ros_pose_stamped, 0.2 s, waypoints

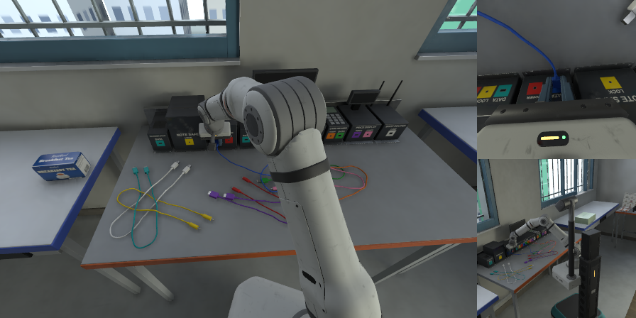R 575 447 51, 35 14 -93, -36 93 0, 16. Base. Head 17 46. Camera 1 174 603, 66 21 -72, 30 -95 0
pose: {position: {x: 0.5745, y: 0.4473, z: 0.0512}, orientation: {x: -0.182, y: 0.964, z: 0.038, w: 0.189}}
gripper: {position: 0.0157}
base: {forward: 0.0000, left: 0.0000, turn_left: 0.000}
head: {pan: 0.304, tilt: 0.800}

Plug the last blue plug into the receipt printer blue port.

pose: {position: {x: 0.5736, y: 0.4471, z: 0.0519}, orientation: {x: -0.181, y: 0.963, z: 0.038, w: 0.195}}
gripper: {position: 0.0307}
base: {forward: 0.0001, left: 0.0000, turn_left: 0.000}
